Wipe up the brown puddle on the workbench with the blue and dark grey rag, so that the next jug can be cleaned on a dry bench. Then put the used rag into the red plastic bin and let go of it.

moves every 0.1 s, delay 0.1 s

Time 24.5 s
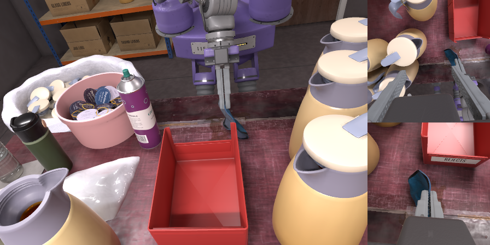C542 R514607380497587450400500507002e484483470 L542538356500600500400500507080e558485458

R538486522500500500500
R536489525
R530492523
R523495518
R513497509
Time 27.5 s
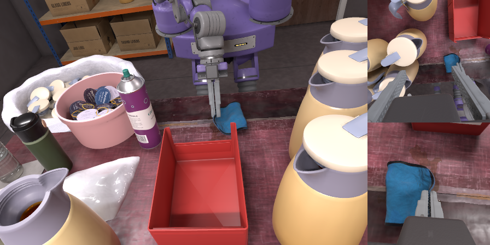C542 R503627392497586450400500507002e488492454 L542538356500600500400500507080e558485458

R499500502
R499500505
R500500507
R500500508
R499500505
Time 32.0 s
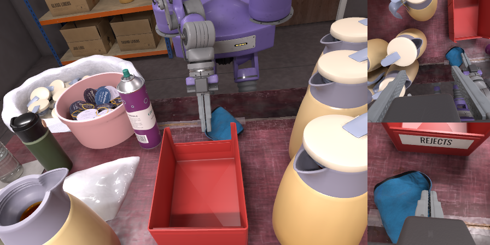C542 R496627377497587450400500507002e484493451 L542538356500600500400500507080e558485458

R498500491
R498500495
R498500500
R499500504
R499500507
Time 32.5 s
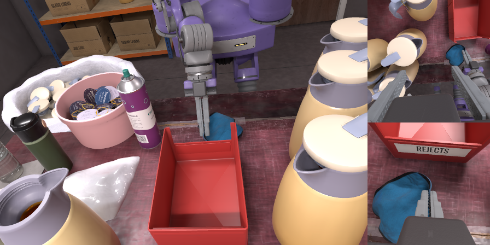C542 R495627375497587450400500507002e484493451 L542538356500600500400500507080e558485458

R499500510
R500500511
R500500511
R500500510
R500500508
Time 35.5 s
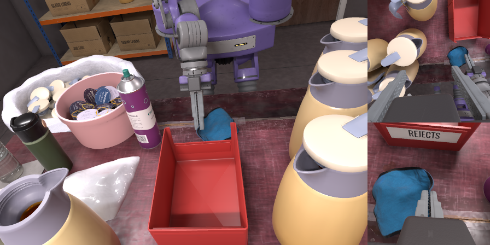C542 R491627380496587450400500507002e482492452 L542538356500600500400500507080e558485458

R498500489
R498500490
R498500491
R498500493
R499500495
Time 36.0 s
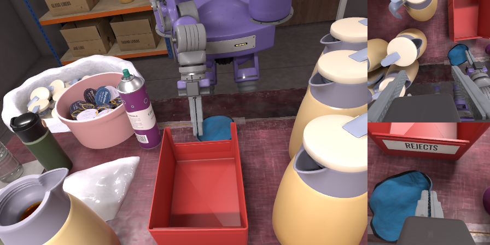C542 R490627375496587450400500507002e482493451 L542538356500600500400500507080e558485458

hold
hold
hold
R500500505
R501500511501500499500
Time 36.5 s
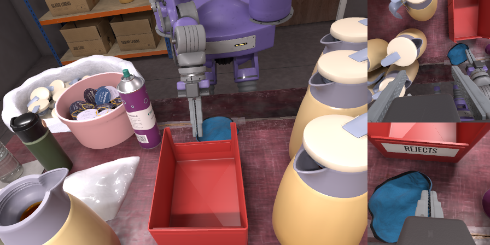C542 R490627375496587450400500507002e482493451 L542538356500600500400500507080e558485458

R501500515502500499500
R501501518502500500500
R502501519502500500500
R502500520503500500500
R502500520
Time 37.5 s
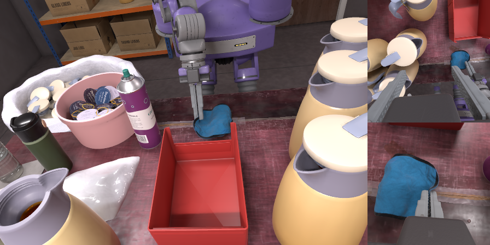C542 R492627392497590456400500507002e482490456 L542538356500600500400500507080e558485458

R500500495501500500500
R499500492
R499500491
R500500490
R500500492
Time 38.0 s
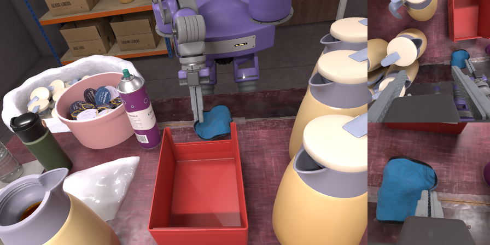C542 R491627388497590457400500507002e482490455 L542538356500600500400500507080e558485458

R500500494501500500500
hold
R500500501
R501500506
R501500508
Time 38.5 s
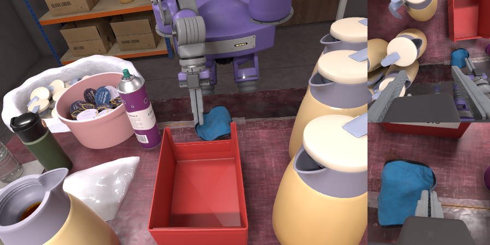C542 R492627388497591458400500507002e482490455 L542538356500600500400500507080e558485458

R500500510
R500500511
R501500512
R501500512
R500500510
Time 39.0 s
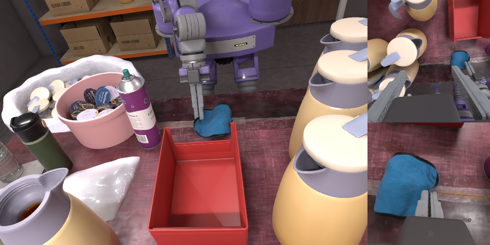C542 R492627394497590457400500507002e482490456 L542538356500600500400500507080e558485458

R500500507
R500500503
R499500500
R499500496
R499500493
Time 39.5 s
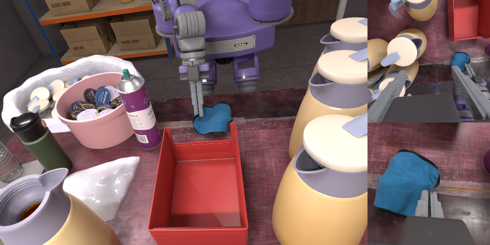C542 R492627395497591458400500507002e482489457 L542538356500600500400500507080e558485458

R498500491
R498500489
R499500488
R499500489
R499500492
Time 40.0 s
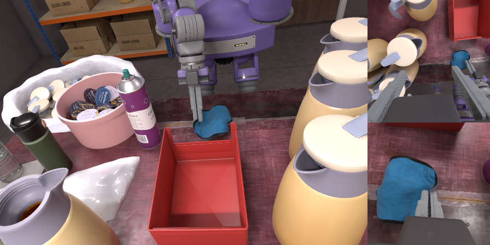C542 R491627389497591458400500507002e481490455 L542538356500600500400500507080e558485458

R499500494
R499500498
R499500502
R500500505
R500500508
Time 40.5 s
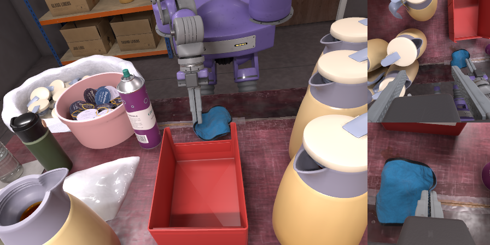C542 R490627389497590458400500507002e481490455 L542538356500600500400500507080e558485458

R500500511
R501500512
R501500512
R500500511
R500500507
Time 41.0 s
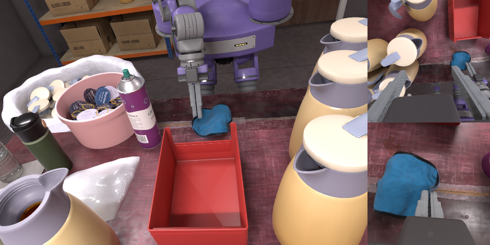C542 R491627395497590457400500507002e482489457 L542538356500600500400500507080e558485458

R500500504
R500500503
R500500501
hold
hold
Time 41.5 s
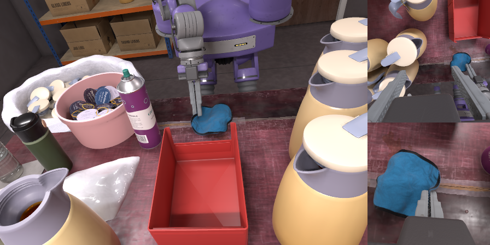C542 R491627396497591458400500507002e482489457 L542538356500600500400500507080e558485458

R509491498
R518481495
R524474494
R528470493499500500500
R530468493
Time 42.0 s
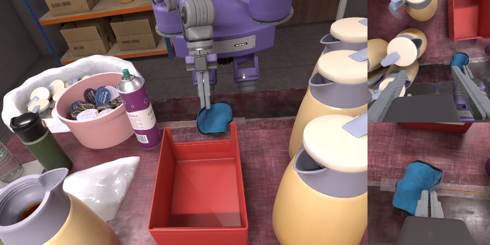C542 R501617394497591458400500507002e482483469 L542538356500600500400500507080e558485458

R530469491
R529472483498500500500
R528476475497500500500
R524483467496500500500
R520489461495500500500
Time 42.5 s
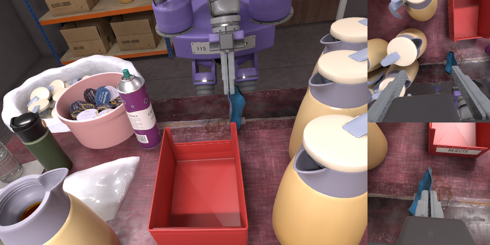C542 R516602383496589454400500508002e482481474 L542537356500600500400500507080e558485458

R517493464496499500500
R513495473497499500500
R507497485498500500500
hold
hold
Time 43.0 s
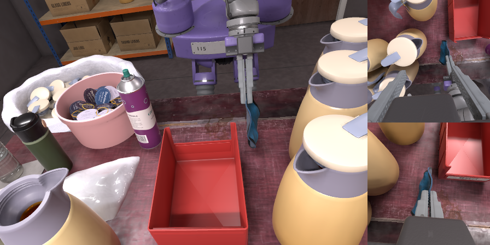C542 R522600370496587450400500507002e485484468 L542538356500600500400500507080e558485458

hold
hold
hold
hold
hold
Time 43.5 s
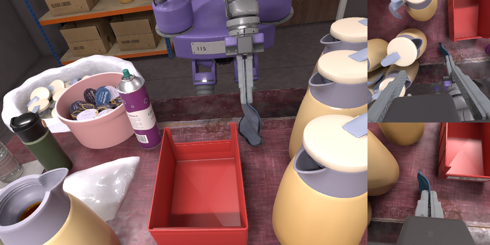C542 R522600370496587450400500507002e485484468 L542538356500600500400500507080e558485458

hold
hold
hold
hold
hold
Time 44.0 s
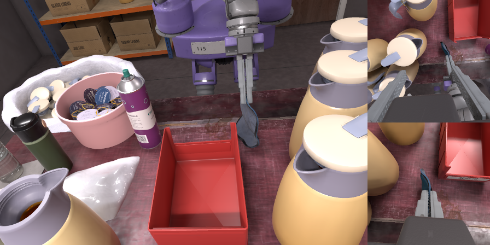C542 R522600370496587450400500507002e485484468 L542538356500600500400500507080e558485458

hold
hold
R488506502
R476513503
R471516503
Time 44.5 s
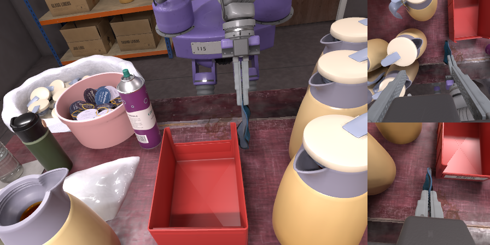C542 R517603371497587450400500507002e484484468 L542538356500600500400500507080e558485458

R470518503
R470519504
R472520504
R475523503
R479526502
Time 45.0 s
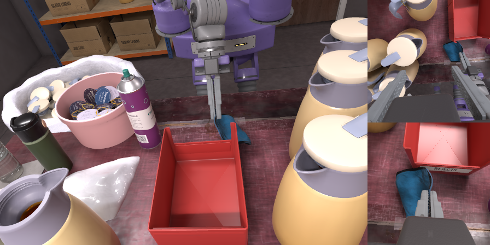C542 R501614373497587450400500507002e483486462 L542537356500600500400500507080e558485458

R482526501
R484525501
R485521501
R488516501
R493509502
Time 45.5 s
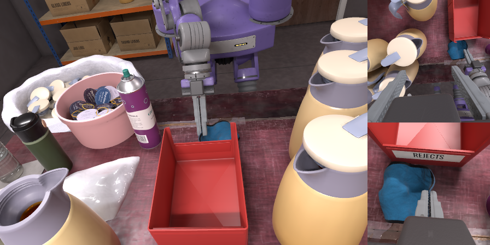C542 R492626373497587450400500507002e482493451 L542538356500600500400500507080e558485458

R497503501
R498500497
R498500493
R498500490
R499500489
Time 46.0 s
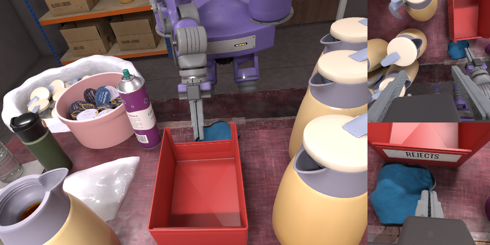C542 R491627371496587450400500507002e482494450 L542538356500600500400500507080e558485458

R499500493
hold
R499500503
R500500507
R500500511
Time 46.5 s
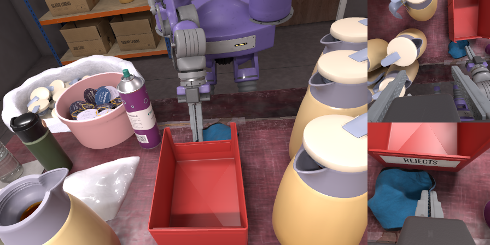C542 R490627371496587450400500507002e482494449 L542538356500600500400500507080e558485458

R500500514
R500500515
R500500514
R500500512
R500500509
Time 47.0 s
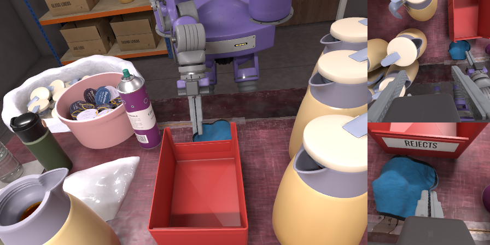C542 R490627378496587450400500507002e482493451 L542538356500600500400500507080e558485458

R499500505
hold
R498500496
R498500492
R498500488
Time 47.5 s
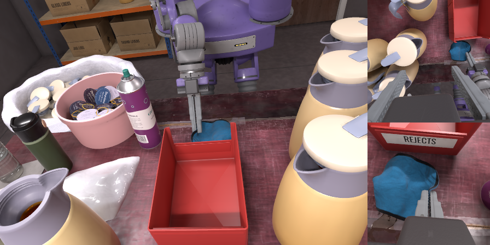C542 R490627378496587450400500507002e482493451 L542538356500600500400500507080e558485458

R498500486
R498500485
R498500486
R498500489
R499500493
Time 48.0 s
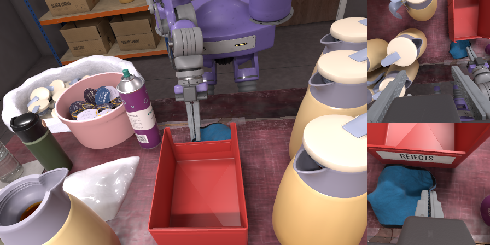C542 R489627370496587450400500507002e481494449 L542538356500600500400500507080e558485458

R499500497
R499500502
R499500508
R500500512
R501500514
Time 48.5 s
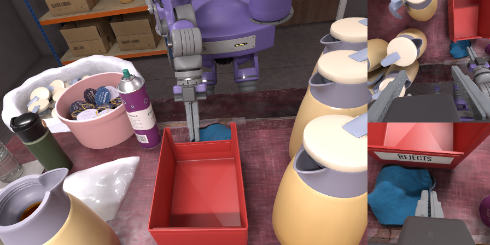C542 R488627373496587450400500507002e481494450 L542538356500600500400500507080e558485458

R500500516
R500500516
R500500515
R500500512
R500500507
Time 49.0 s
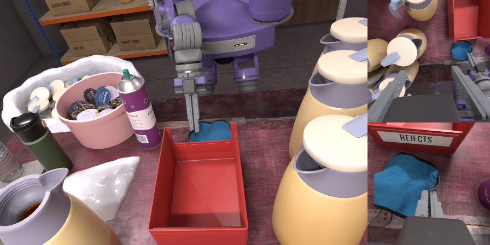C542 R488627381496587450400500507002e481492452 L542538356500600500400500507080e558485458

R500500503
hold
hold
hold
R500500499501500500500
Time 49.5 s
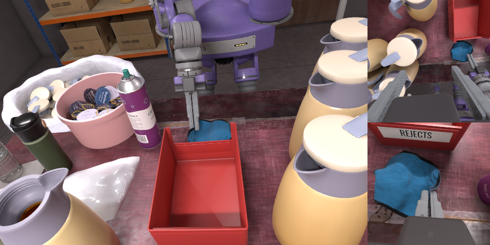C542 R488627381496587450400500507002e481492452 L542538356500600500400500507080e558485458

R500500496
R499500493501500500500
R499500490
R499500488501500500500
R499500489
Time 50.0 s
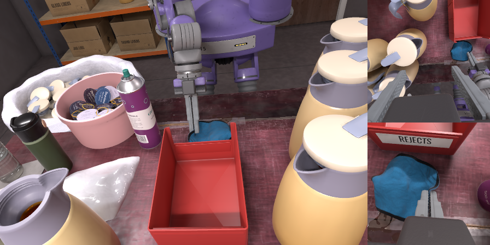C542 R488627377496588452400500507002e481493452 L542538356500600500400500507080e558485458

R499500492501500500500
R500500496
R500500500501500499500
R500500508
R501501515501500500500
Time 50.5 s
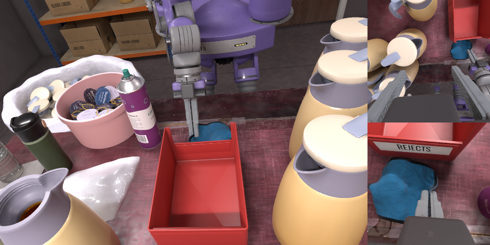C542 R488627376497589454400501507002e480493452 L542538356500600500400500507080e558485458

R502500520502500500500
R502500523
R502500526501500500500
R502500527502500500500
R501500525
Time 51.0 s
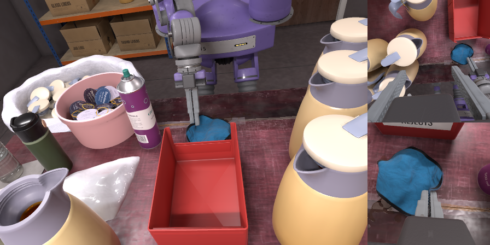C542 R489627389497590456400500507002e481490455 L542538356500600500400500507080e558485458

R501501522502500500500
R501501516
R500500509501500500500
R499500500
R499500491
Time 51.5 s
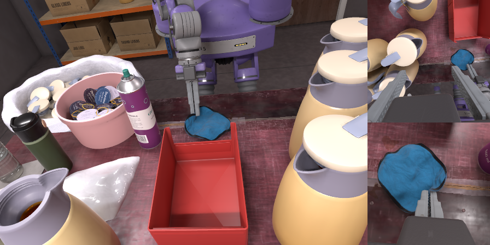C542 R489627396497591458400500507002e481489457 L542537356500600500400500507080e558485458

R499500485
R498500482
R498500481
R498500482
R498500485
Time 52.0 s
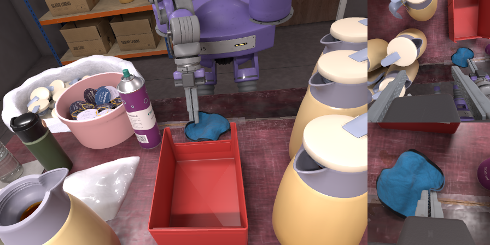C542 R488627387497591458400500507002e480490455 L542538356500600500400500507080e558485458

R498500488
hold
R499500500
R500500506
R500500512
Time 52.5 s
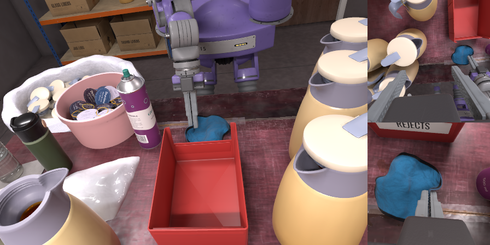C542 R487627385497591458400500507002e480491454 L542538356500600500400500507080e558485458

R501500516
R501500519
R501500520
R501500518
R500500514
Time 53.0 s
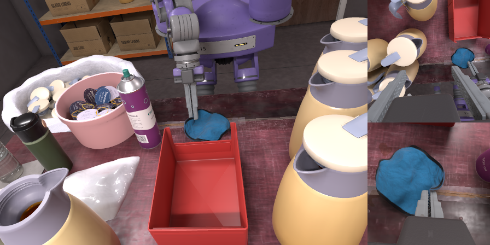C542 R488627395497590457400500507002e480489457 L542538356500600500400500507080e558485458

R500500510
R500500504
R499500498
R499500491
R499500486
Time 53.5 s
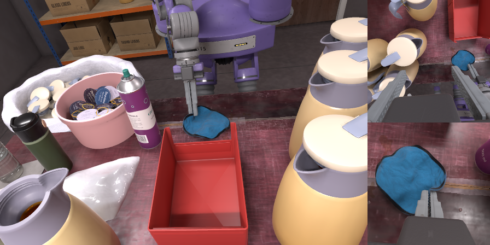C542 R487627396497591458400500507002e480489457 L542538356500600500400500507080e558485458

R498500483
R497500481
R498500481
R498500483
R498500488
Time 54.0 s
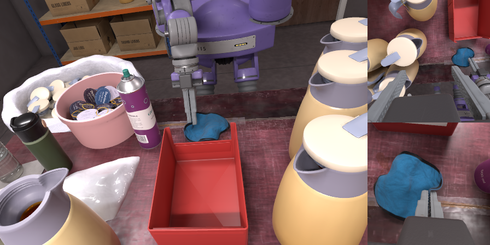C542 R486627386497591458400500507002e480490455 L542538356500600500400500507080e558485458

R499500493
hold
R500500499
hold
hold
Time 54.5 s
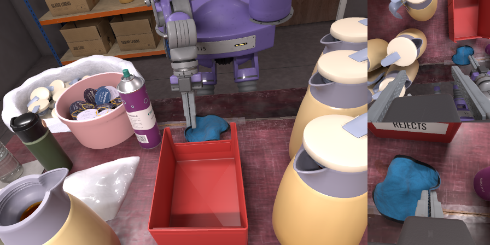C542 R486627384497591458400500507002e479491454 L542538356500600500400500507080e558485458

R510490499
R520478497499500500500
R527470497498500500500
R532467496497500500500
R534466496497500500500
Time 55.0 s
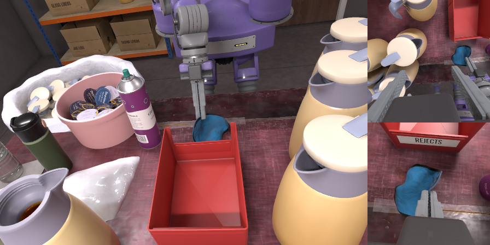C542 R497615383497590456400500507002e481484466 L542538356500600500400500507080e558485458

R535467494497500500500
R538471490497499500500
R540477486497499500500
R536485485497500500500
R529491487
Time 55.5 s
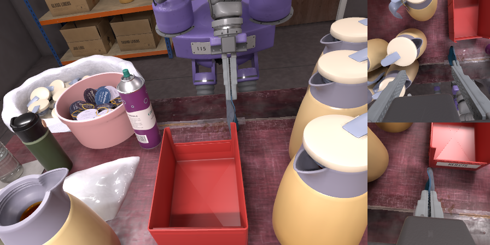C542 R518601377496587451400500507002e483482472 L542538356500600500400500507080e558485458

R516496492
R505499498499500499500
hold
hold
hold
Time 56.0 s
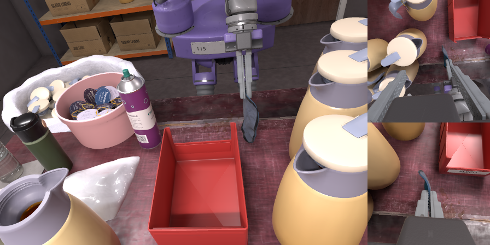C542 R522600375497587450400501507002e485482471 L542537356500600500400500507080e558485458

hold
hold
hold
hold
hold
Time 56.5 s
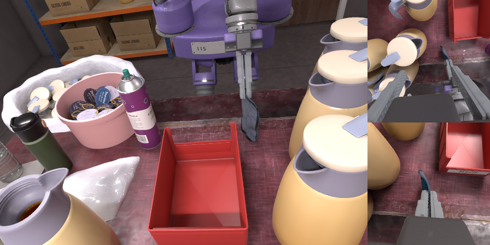C542 R522600375497587450400501507002e484482471 L542538356500600500400500507080e558485458

hold
hold
hold
R498501500
R488506500
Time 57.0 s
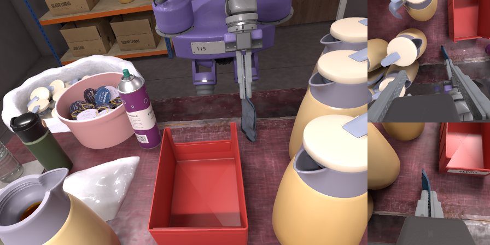C542 R522600375497587450400501507002e484482471 L542538356500600500400500507080e558485458

R478512501500500501500
R472516502
R470519502
R470520502
R473520502
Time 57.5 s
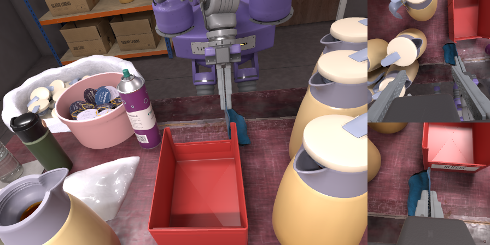C542 R507609376496587450400500507002e483484467 L542538356500600500400500507080e558485458

R477523502
R479525502
R482526501
R484525501
R486521501
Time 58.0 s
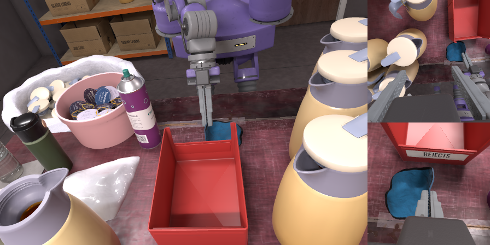C542 R496623376496587450400500507002e483490455 L542538356500600500400500507080e558485458

R488516502500500500500
R493509502
R497503501
R499500498
R499499493
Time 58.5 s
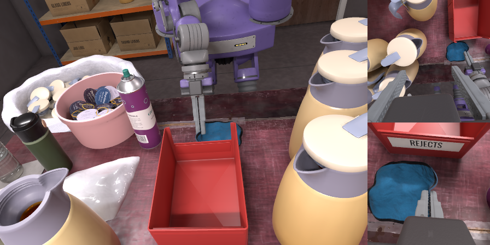C542 R492627377496586450400500507002e483493451 L542538356500600500400500507080e558485458

R499500488
R499500487
R499500492
hold
R499500504
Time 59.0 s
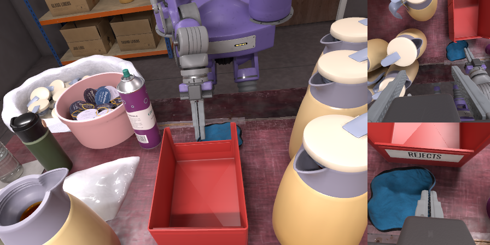C542 R492627372496587450400500507002e482494450 L542538356500600500400500507080e558485458

R499500509
R500500513
R501500516
R501500518
R501500517
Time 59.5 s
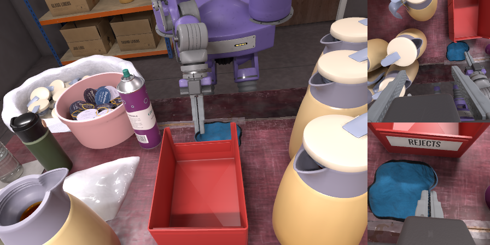C542 R492627379496586450400500507002e483493452 L542538356500600500400500507080e558485458

R501500515
R501500512
R500500507
R499500501
R499500495
